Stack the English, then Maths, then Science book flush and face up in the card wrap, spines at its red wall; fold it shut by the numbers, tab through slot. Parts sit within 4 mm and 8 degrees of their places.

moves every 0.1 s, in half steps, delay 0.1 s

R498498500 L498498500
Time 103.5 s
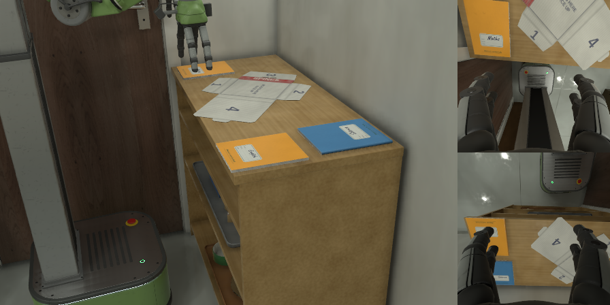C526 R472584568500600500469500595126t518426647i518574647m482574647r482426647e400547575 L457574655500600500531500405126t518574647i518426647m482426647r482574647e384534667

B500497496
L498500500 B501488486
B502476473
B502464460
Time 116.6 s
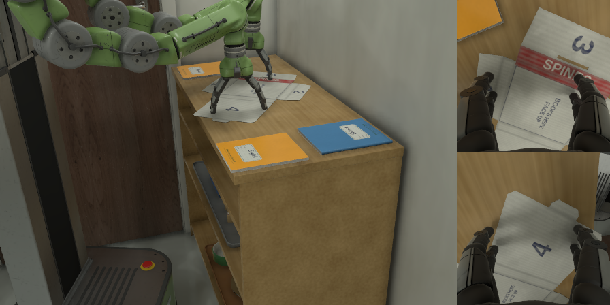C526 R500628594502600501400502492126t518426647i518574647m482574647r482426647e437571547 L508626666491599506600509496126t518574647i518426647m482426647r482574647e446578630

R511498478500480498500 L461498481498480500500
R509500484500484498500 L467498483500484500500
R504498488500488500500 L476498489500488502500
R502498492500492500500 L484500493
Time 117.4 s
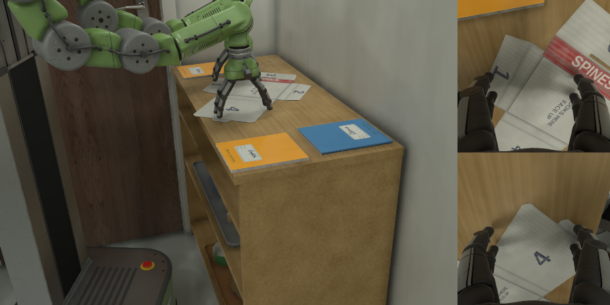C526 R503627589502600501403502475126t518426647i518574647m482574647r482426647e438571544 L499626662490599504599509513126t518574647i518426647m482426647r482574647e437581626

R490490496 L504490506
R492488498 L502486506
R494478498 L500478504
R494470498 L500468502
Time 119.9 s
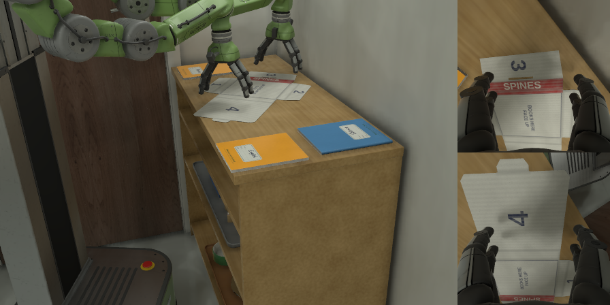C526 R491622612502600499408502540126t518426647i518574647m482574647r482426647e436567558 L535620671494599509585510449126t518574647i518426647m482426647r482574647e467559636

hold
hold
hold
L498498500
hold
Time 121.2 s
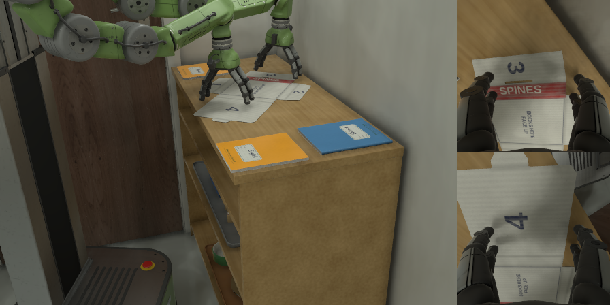C526 R491628613502600499408503540126t518426647i518574647m482574647r482426647e436569557 L535627672494600508586509449126t518574647i518426647m482426647r482574647e467561636

R496520498 L498518498
R498514498 L496514498
R498508494500498500500 L492508498500498500500
R500508488500494500500 L486508498500496500500
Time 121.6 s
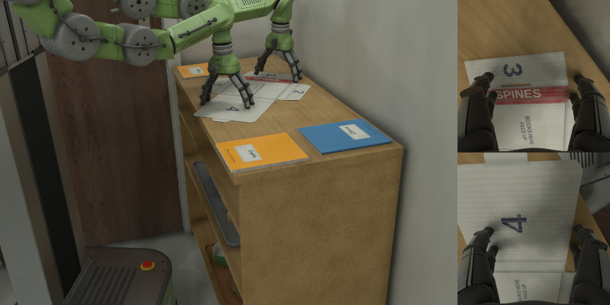C526 R491631613502600500408502540126t518426647i518574646m482574647r482426647e436570557 L535629672495600508586508449126t518574647i518426647m482426647r482575646e467562637

R503508478498490498500 L478506495502490502500
R505506468498486498500 L466504491502486502500r500497501
R507506460498482500500i500497501 L456504486502482504500r500495502
R512506456498478500500i500496502m500497502 L449504484502478504500r500494503
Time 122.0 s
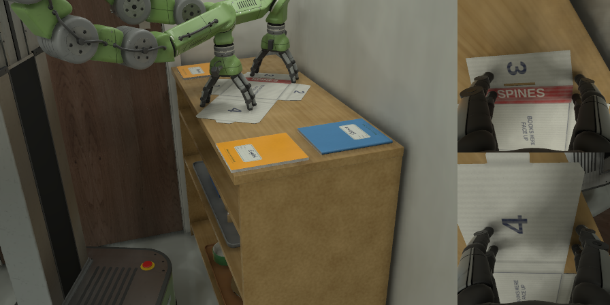C526 R492631609502600500405502532126t518426647i518577645m482576646r482426647e436572555 L531630671496600507590507456126t518575646i518426647m482426647r482578645e463566636

R514506452498472498500i500496502m500496502 L443504484500474504500r500493503
R516506451500470498500i500496502 L439504482500472504500t500498501
R516506451500470498500i500495502m500495502 L439504480500470504500r500492503
R516506453498468498500i500494502 L439504478500470504500r500492503
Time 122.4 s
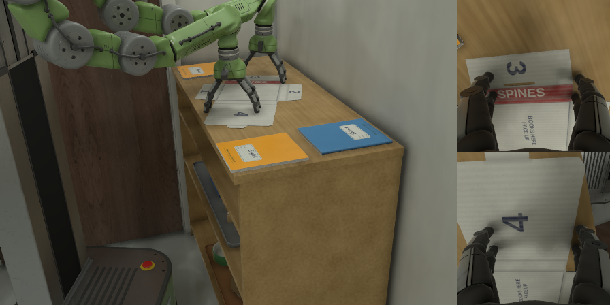C526 R496631599502600501401502514126t519426647i518576646m482576646r482426647e436574550 L520630667494600506596507474126t518574647i518426647m482426647r482577645e454573632

R516506457498468498500m500495501 L439504476500470504500r500492503
R517506459498468498500i500494502m500495501 L439504476500470504500r500492503
R515508465498470498500 L445504476500472506500t500499500r500492503
R513508468498474498500 L449504478500476506500r500492503
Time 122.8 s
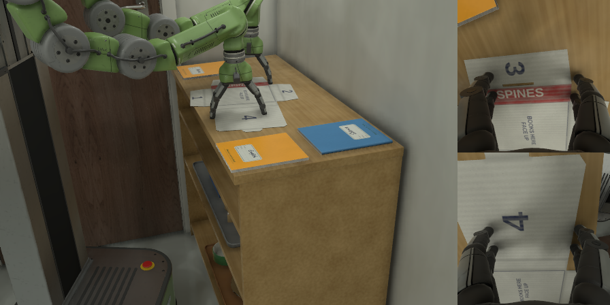C526 R499631591502600501400502492126t519426647i518574646m482574646r482426647e436575545 L508630663494600504600506496126t518574647i518426647m482426647r482575646e444579628

R511506474498478498500 L457504480500480504500
R509506480500482498500i500495502 L463506483500482504500r500491503
R507506484500486498500 L474506487500488506500
L482504491500492506500t500501500
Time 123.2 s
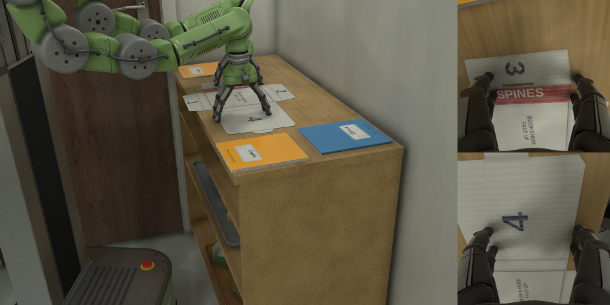C526 R502631587501600501402502478126t518426646i518574646m482573646r482426646e437574543 L500630659493600503599507510126t518573647i518426647m482426647r482575646e436581625

R500506494 L488504496
R498506496500496498500 Lr500491504
R496504494m500498501 L496504502
R492502494m500498501 L500502506r500490504
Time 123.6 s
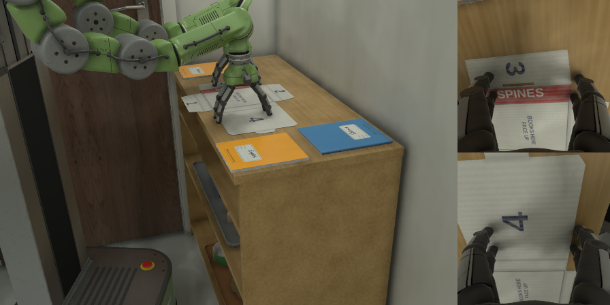C526 R502631587501600501403502475126t518425646i518574646m482573646r482426646e438574543 L499630659492600503599507513126t518574647i518426647m482426647r482575646e435582624

R492498496t500501500i500496502m500499501 L502498508
R492494496m500500501 L500492508
R492482498500500498500i500499501m500501501 L500482506
R494470498m500501500 L500470502r500497501
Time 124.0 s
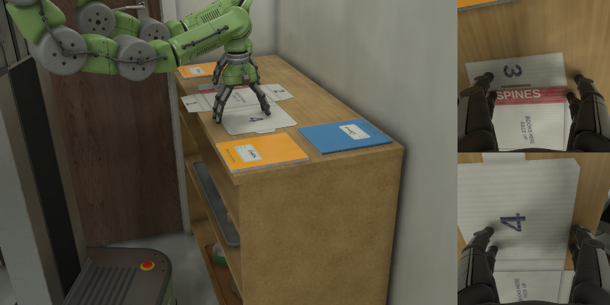C526 R501630586501600501403502475126t518426646i518570648m482572647r482426646e437574542 L499629660491600503599508512126t518574647i518426647m482426647r482568649e436581625

R496460498500500498500i500503499m500501499 L498458500r500504498
R496458498i500503498m500501499 L496456498r500507497
R496470498 L498472498r500507497
Ri500502499 L498490498
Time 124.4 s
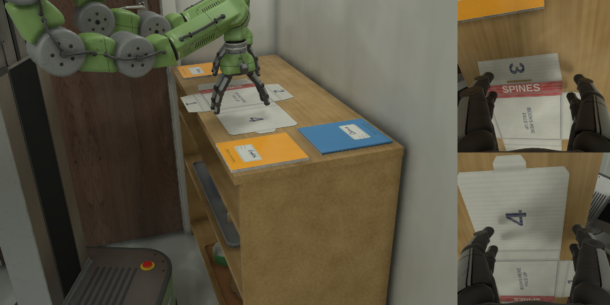C526 R501622586503600501403503475126t518427646i518572647m482573647r482426646e436572542 L500621661491600503599509513126t518574647i518426647m482426647r482571648e437576626

hold
hold
L498498500
hold
hold
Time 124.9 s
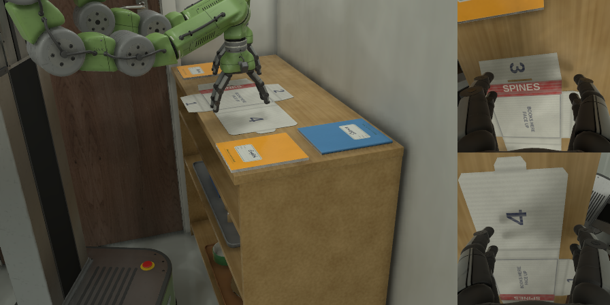C526 R501622586502600501403503475126t518427646i518574647m482573647r482426646e436572542 L500620661490599503599509513126t518574647i518426647m482426647r482574647e438575626

L498498498
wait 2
R500498500
hold
R498500500
hold
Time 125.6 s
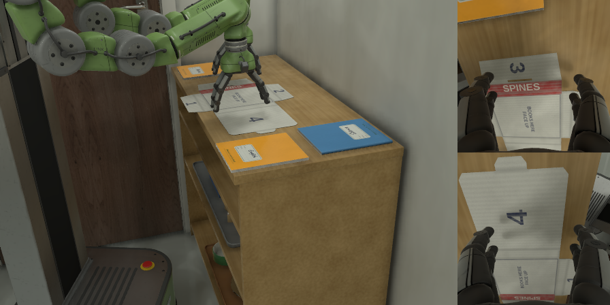C526 R501621586502600501403503475126t518427646i518574647m482573647r482426646e436572542 L500620661490599503599509513126t518574647i518426647m482426647r482574647e438575626

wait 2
Rt500498499i500502499m500502499r500499499
Rt500491495i500509495m500510495r500491495
Rt500481488i500519489m500519489r500481489
Rt500477484i500524485m500524485r500476485
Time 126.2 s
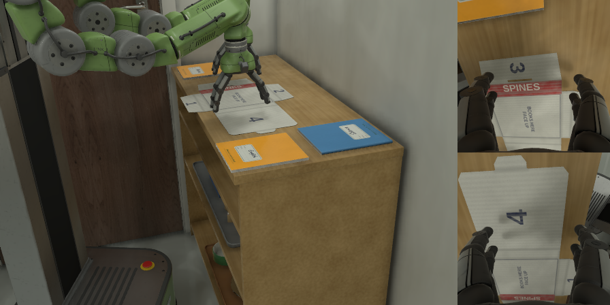C526 R501622586502600501403503475126t518424645i518577645m482576646r482424645e436572542 L500620661490599503599509513126t518574647i518426647m482426647r482574647e438575626

Rt500482486i500520486m500520486r500480486
hold
Rr500495496
hold
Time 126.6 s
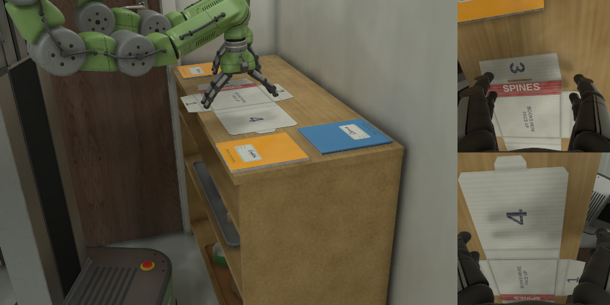C526 R501622586502600501403503475126t518400628i518601630m482600630r482400630e436572542 L500620661490599503599509513126t518574647i518426647m482426647r482574647e438575626

hold
R500498486500508500500 L504494494500502496500
R503500472500520500500 L512488488498502494500
R508504450500538500500 L525480479496502490500e508490498
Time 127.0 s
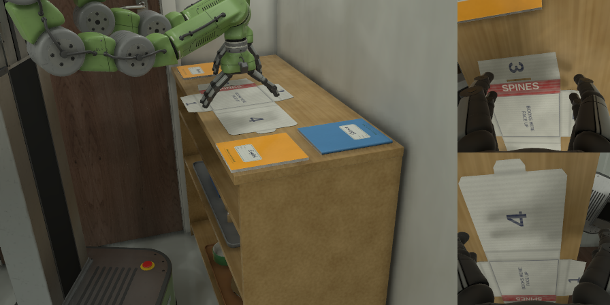C526 R501622585502600501402503479126t518399627i518602629m482602629r482398629e436572542 L501620660492600503599508512126t518574647i518426647m482426647r482574647e438575626

R510506430500552500500t500503502i500497502m500497502r500503502 L533474473496504488500
R513506420500560502500t500504503i500494505m500494505r500506505 L529478477496504490500
R513508416500564502500t500502501i500498501m500498501r500502501 L519486485496504492500
R513506416500564500500 L508492492
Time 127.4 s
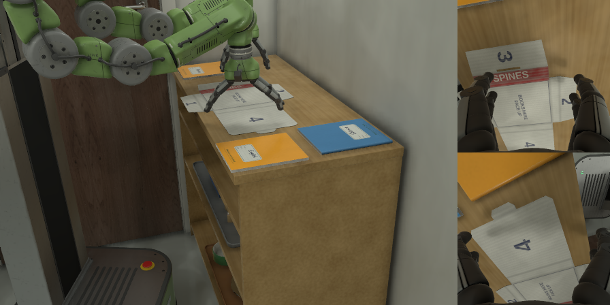C526 R504623570502600500402502518126t518402629i518598632m482598632r482401631e435575535 L507616656499600500600501509126t518574647i518426647m482426647r482574647e439574625

R513506416500564500500r500499499
R513506416500564502500
R513508416500564502500t500503503i500497502m500497502r500503502
R513508416500564500500i500496503m500496503r500504503
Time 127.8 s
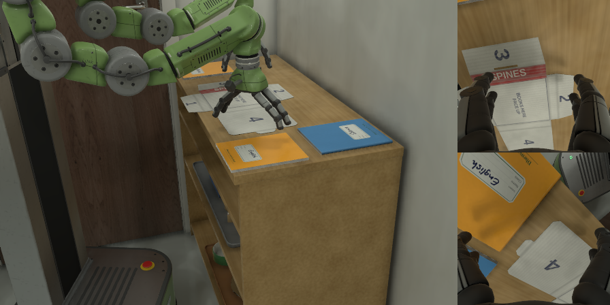C526 R508625550501600500425501566126t518402629i518598632m482598631r482401631e435579526 L508615655500600500600500509126t518574647i518426647m482426647r482574647e440574625

R513506416500564500500t500510507i500484510m500484510r500516510
R513506418500562502500t500503502i500498501m500497501r500503501
R513504424500556502500t500507504i500488506m500489506r500511506
R510504444498542500500t500497499i500505496m500505496r500495496
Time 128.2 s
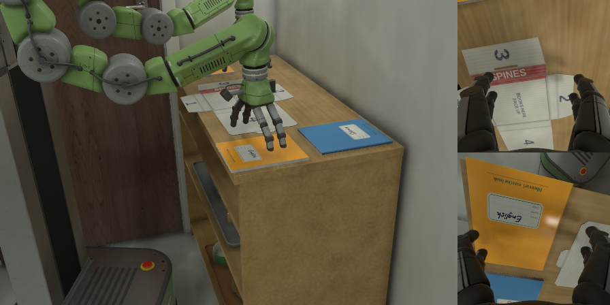C526 R510626535500600500458500591126t518409634i518590637m482589637r482410637e436581521 L508615655500600500600500509126t518574647i518426647m482426647r482574647e440574626

R505502464498528500500t500497499
R501500482r500494496
R498498494500504498500
hold
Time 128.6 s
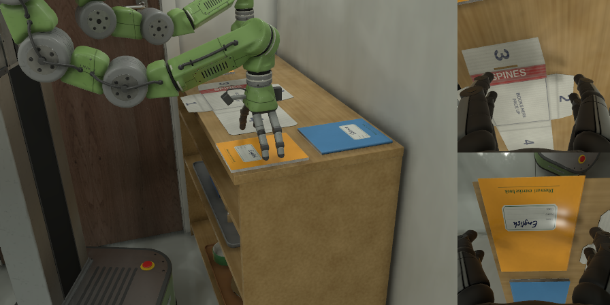C526 R512627528500600500475500597126t518406634i518593634m482593634r482407634e437581518 L508615655500600500600500509126t518574647i518426647m482426647r482574647e440574626

hold
hold
R500506498
R500514498
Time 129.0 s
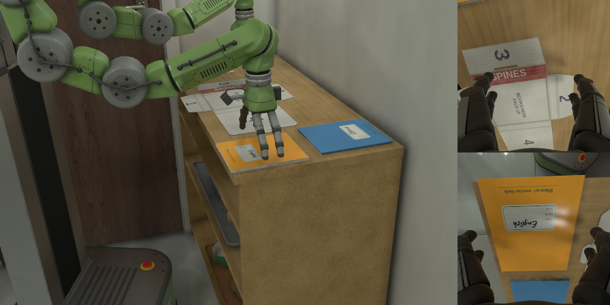C526 R512628528501600500475500597126t518406633i518593634m482593634r482406634e437582518 L508615655500600500600500509126t518574647i518426647m482426647r482574647e440574626

R500524498500500502500
R498528498
R498522498
R498512498t500504503i500497502m500497502r500503502
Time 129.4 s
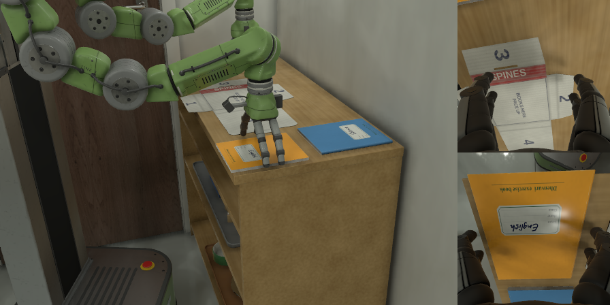C526 R512632528499600500475500597126t518406633i518593634m482593634r482406634e437583518 L508615655500600500600500509126t518574647i518426647m482426647r482574647e440574626

Rt500506505i500494504m500494504r500505504
Rt500506505r500505504
Rt500506504i500495504m500495504r500505504
Rt500505503i500496503m500496503r500506504
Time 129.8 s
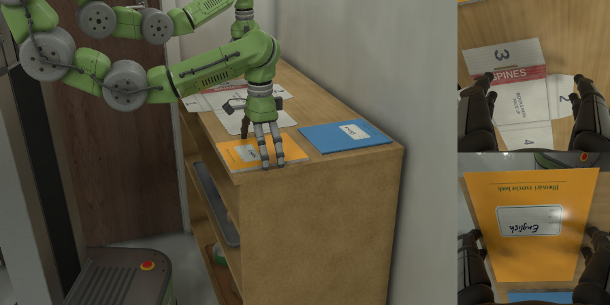C526 R512633528500600500475500597126t518411638i518589637m482589637r482410637e437584518 L508615655500600500600500509126t518574647i518426647m482426647r482574647e440574626

Ri500495503m500496503
Rt500505503i500495503m500495503r500507504
Rt500508504i500490505m500490505r500512506
Rt500508504i500489505m500489505r500512505
R490506498t500508504r500511505
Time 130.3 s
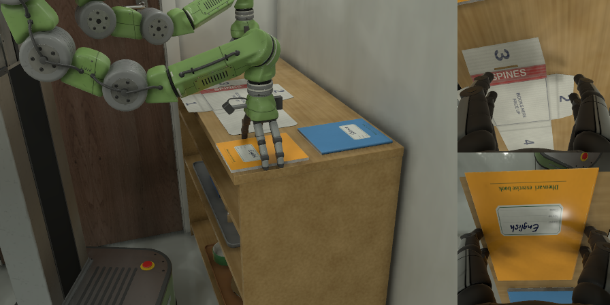C526 R512633528500600500475500597126t518415640i518586639m482586639r482415640e437583518 L508615655500600500600500509126t518574647i518426647m482426647r482574647e440574626

R482506497502498502500t500507503
R468506497
R458506495
R462506495
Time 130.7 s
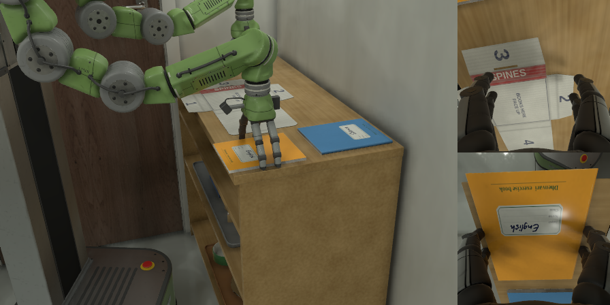C526 R510632528500600500474500597126t518416640i518584640m482585640r482416640e434584517 L508615655500600500600500509126t518574647i518426647m482426647r482574647e440574626

R474506497
hold
R492508500
hold
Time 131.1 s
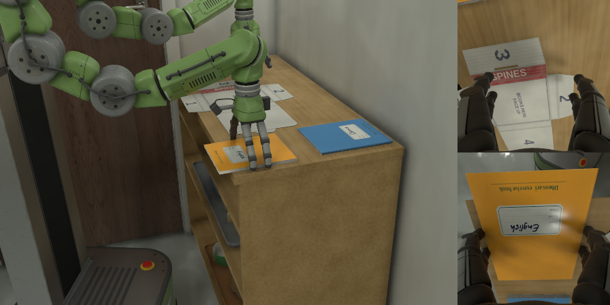C526 R505632527500600500474500597126t518416640i518584640m482585640r482416641e430586517 L508615655500600500600500509126t518574647i518426647m482426647r482574647e440574626

hold
R494506498t500505502i500494503m500494503r500507503
R494504498t500502501i500498501m500498501r500502501
R494502498500500500500t500499500i500501500m500501500r500499500
R494498500t500498499i500501499m500501499r500499499
R494480500t500498498i500502498m500502498r500498498
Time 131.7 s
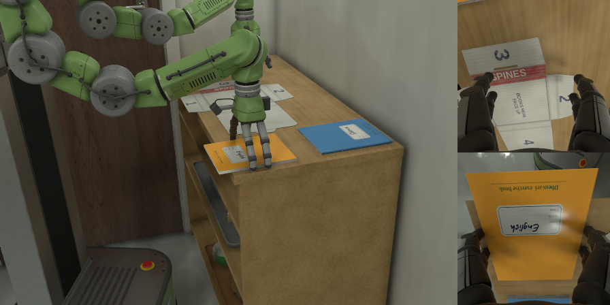C526 R505633527500600500474500597126t518415640i518586639m482586639r482415640e430586517 L508615655500600500600500509126t518574647i518426647m482426647r482574647e440574626

R496462498t500498498i500503498m500503498r500498498
R498462498t500494495i500507496m500507496r500493495
R498476500t500493495i500507496m500507496r500492495
R498488500t500494496
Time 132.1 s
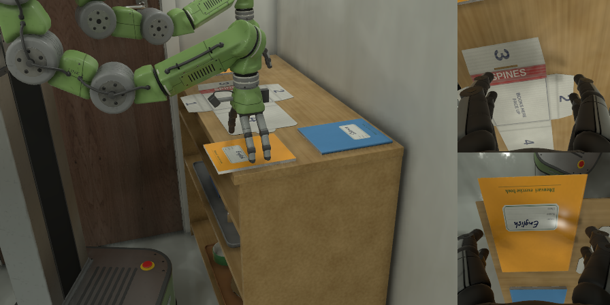C526 R504627527500600500474500597126t518412637i518589637m482589637r482412638e430584517 L508615655500600500600500509126t518574647i518426647m482426647r482574647e440574626

Rt500497498i500503498m500503498
hold
R498500498t500499499i500501499r500499499
hold
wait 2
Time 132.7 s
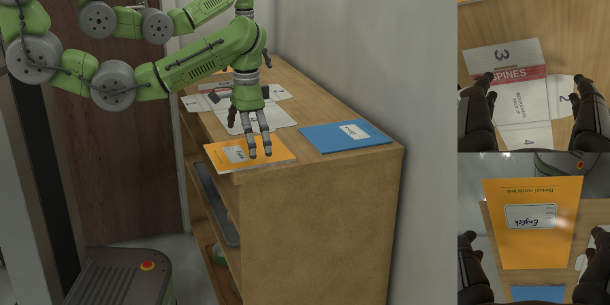C526 R504625527500600500474500597126t518405633i518594633m482594634r482406633e431583517 L508615655500600500600500509126t518574647i518426647m482426647r482574647e440574626

Rt500503502i500497502m500497502r500502502
Rt500509508i500491507m500491507r500509507
Rt500516512i500484511m500484511r500516511
Rt500517511i500483511m500483511r500518511
Ri500487507m500487507
hold
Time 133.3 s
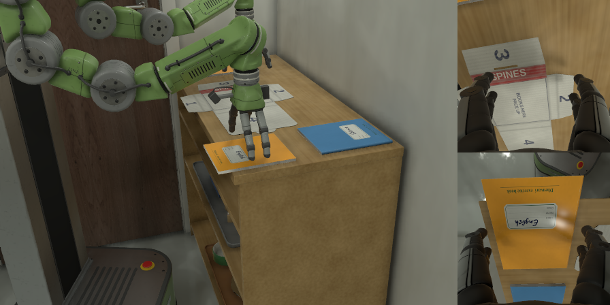C526 R504626527500600500474500597126t518420644i518581643m482581643r482419643e431583517 L508615655500600500600500509126t518574647i518426647m482426647r482574647e440574626

hold
hold
R496498498500496500500t500503500i500496500m500497500r500504500 L497498482500504500500
R494498498498488500500t500508500i500490500m500491500r500509500 L493498462500510500500
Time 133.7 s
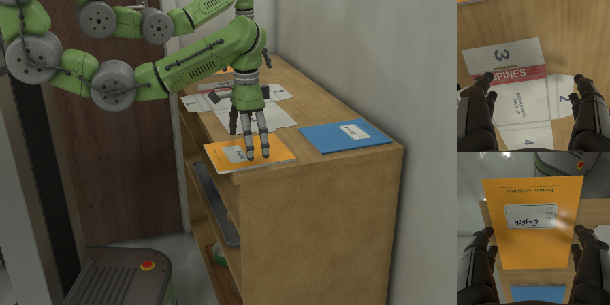C526 R504626527500600500474500597126t518426647i518574646m482574646r482426646e431583517 L508615655500600500600500509126t518574647i518426647m482426647r482574647e440574626

R490498498494480498500t500512500i500487500m500488500r500512500 L490498430500518500500
R486496498490474496500t500510500i500488500m500489500r500512500 L487498401500524500500
R484494495490468496500t500508500i500488500m500489500r500512500 L484498385500528500500
R484496495490466496500t500506500i500487500m500489500r500512500e490502502 L484498383500530500500e471494459
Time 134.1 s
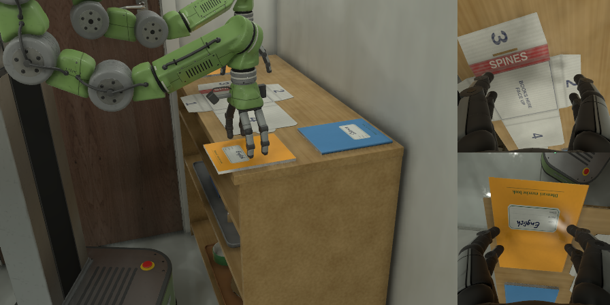C526 R503625527501600496461505592107t518438647i518561646m482562647r482439647e428583518 L507615641500600500600500497126t518574647i518426647m482426647r482574647e436575620

R484498495490466494500t500505500i500487500m500489500r500512500 L486498381498532500500
R484496497490466494500t500506500i500488496m500489500r500512498 L486498381498532500500
R482498497490466494500t500507500i500488491m500488495r500512493 L486500383498530500500
R484496495492466492500t500508500i500493494m500488491r500511490 L486500393500528500500
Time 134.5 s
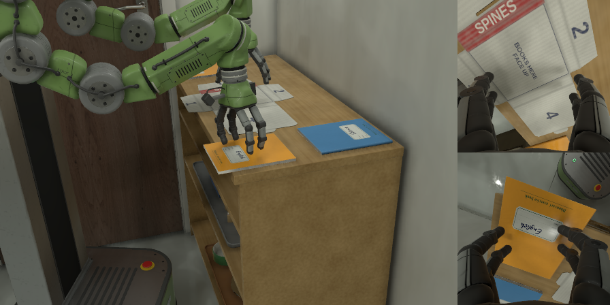C526 R500625526507599489440513579084t518445647i518545646m482549647r482453646e423585518 L504615616500600500597500474126t518574647i518426647m482426647r482574647e430575611

R482496495492468492500t500509498i500495493m500494493r500505493 L489498422500522500500
R482496497492466492500t500510494m500496493r500502495 L494498450498514500500
R484496497492466492500t500510491 L497500476
R484496495494466492500t500505494 L498498492
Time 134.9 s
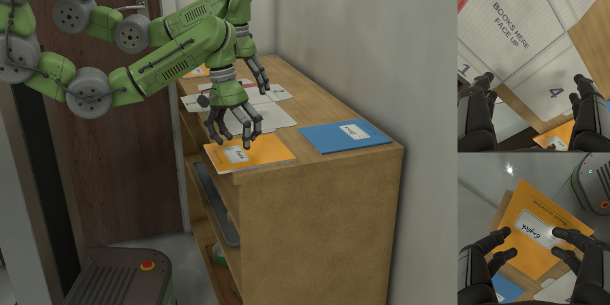C526 R497624525516598487423521560063t518457645i518536637m482537638r482464637e415587517 L502615599500600501591500458126t518574647i518426647m482426647r482574647e428575607

R484498495494466490500t500504496i500499499m500499499r500501499 L498498500
R484498495494468490500t500503501i500493498m500493498r500507498
R482496495496468490500t500499500i500501500m500501500r500500501
R482496495496466490500t500500498i500500501m500499500r500501500
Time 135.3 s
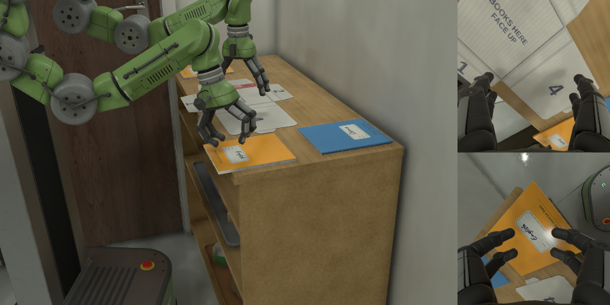C526 R494623524526596487412529538053t518464638i518534635m482534635r482466635e407589515 L502615598500600500591500458126t518574647i518426647m482426647r482574647e428575607

R484498495496466488500t500500497i500504501m500503501r500497501
R484498495498466488500r500498500
R484496495498466490500t500500499
R484496495498466490500m500501500
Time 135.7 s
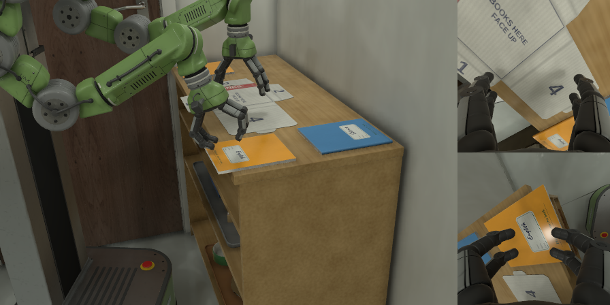C526 R491623523538592495408538512055t518464636i518535635m482535635r482465636e395592512 L502615598500600500591500458126t518574647i518426647m482426647r482574647e428575607

R484496495500466488500
R484498493500468488500
R484498495502468488500
R484498495502470490500
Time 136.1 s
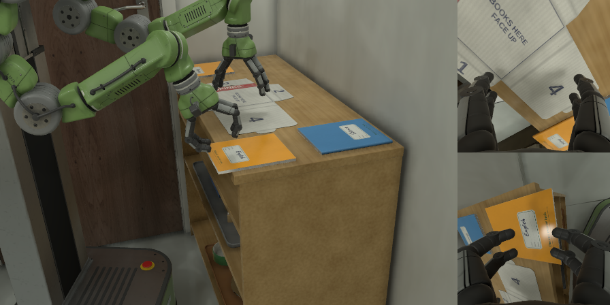C526 R488622523544590503411545492056t518464636i518536635m482535635r482465635e389592511 L502615598500600500591500458126t518574647i518426647m482426647r482574647e428575607

R488496496500478492500
R492498498500486496500
R496500500502492498500
hold
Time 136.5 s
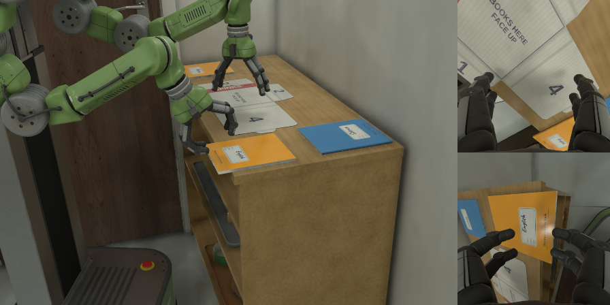C526 R486622522548587512416550477056t518464636i518536635m482535635r482465635e383593511 L502615598500600500591500458126t518574647i518426647m482426647r482574647e428575607

hold
hold
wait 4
R498500502 L500500502
hold
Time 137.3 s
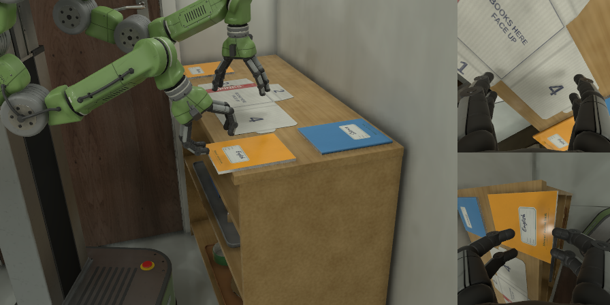C526 R486622522548587513417550476056t518464636i518536635m482535635r482465635e383593511 L502615598500600500591500458126t518574647i518426647m482426647r482574647e428575607

hold
hold
R498508500500502500500
R498518500
R498536500
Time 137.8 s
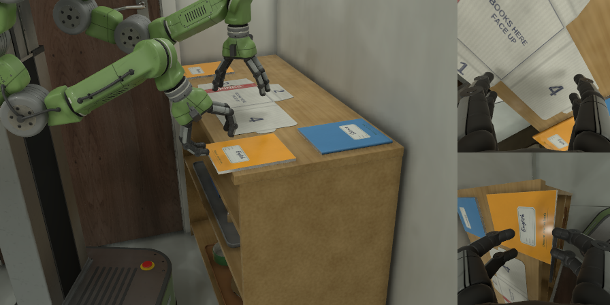C526 R486623522548587513416550477056t518464636i518536635m482535635r482465635e383593511 L502615598500600500591500458126t518574647i518426647m482426647r482574647e428575607

R498550500
R504550502
R514538504
R524520507
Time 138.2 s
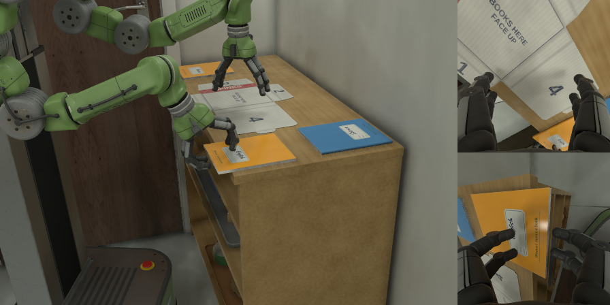C526 R487633523548587513416550477056t518464636i518536635m482535635r482465635e381595511 L502615598500600500591499458126t518574647i518426647m482426647r482574647e428575607

R528502507
R520492505
R508486502
R500484502
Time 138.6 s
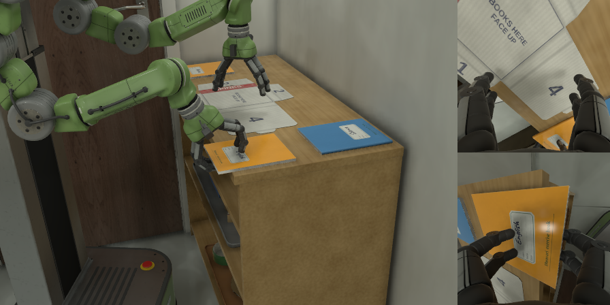C526 R492634524548587513416550477056t518464636i518536635m482535635r482465635e386595511 L502615598500600500591500458126t518574647i518426647m482426647r482574647e428575607

R498480502t500502498i500497497m500498497r500502497
R500476500t500503499i500496499m500496499r500503499
R500474500t500507498i500490498m500490498r500510498
R502470500t500511497i500484496m500484496r500516496
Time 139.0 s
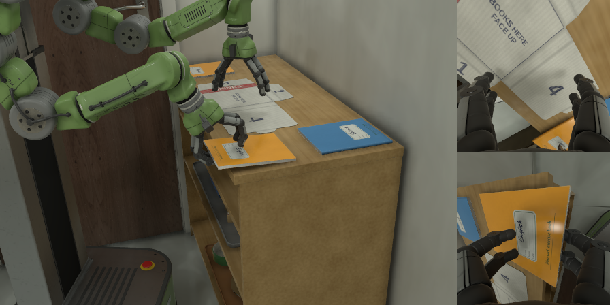C526 R492629524548587513416550477051t518467634i518533634m482533634r482467634e387595511 L502615598500600500591499458126t518574647i518426647m482426647r482574647e428575607

R502466502t500511496i500484495m500484495r500516495
R504458502t500509497i500486495m500486495r500514495
R506456502t500503499i500494498m500494498r500506498
R510454504i500499500m500499500r500499501
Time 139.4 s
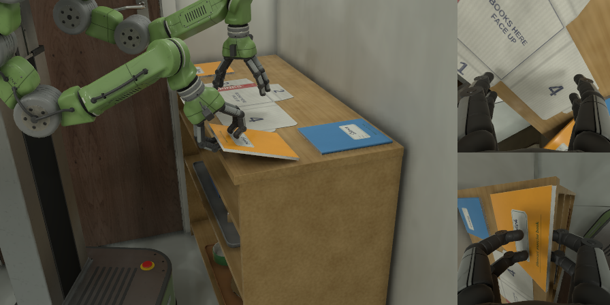C526 R493622524548587513417550477021t518479630i518516629m482516629r482485629e390594511 L502615598500600500591500458126t518574647i518426647m482426647r482574647e428575607

R512456504t500498500i500504501m500504501r500495501
R514458504i500507501m500507501r500493501
R516460505t500501500i500503501m500503501r500497501
R520460505i500501501m500502501
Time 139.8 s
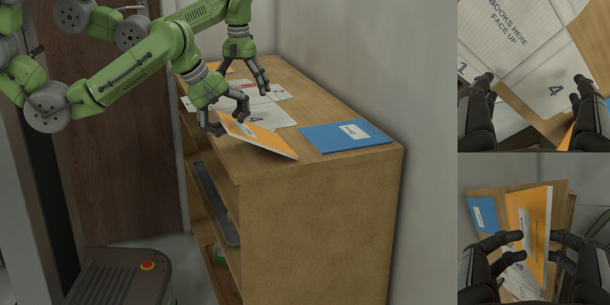C526 R496613525548587513416550477027t518478630i518520630m482520630r482480630e395592512 L502615598500600500591500458126t518574647i518426647m482426647r482574647e428575607

R520462505t500505500i500497500m500497500r500502500
R520468505i500497498m500497498r500502499
R520472507t500506498i500492496m500492496r500507497
R520476507t500508496i500487493m500487493r500513494
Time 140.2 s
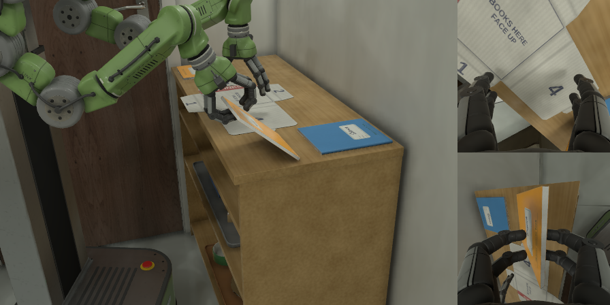C526 R501605527548587513416550477018t518484630i518518629m482518629r482483629e404589513 L502615598500600500591500458126t518574647i518426647m482426647r482574647e428575607

R520478507t500508495i500487493m500487493r500513493
R518480505t500507496i500489494m500489494r500511494
R516484505t500505497i500491495m500491495r500510494
R512486504i500492496m500491496
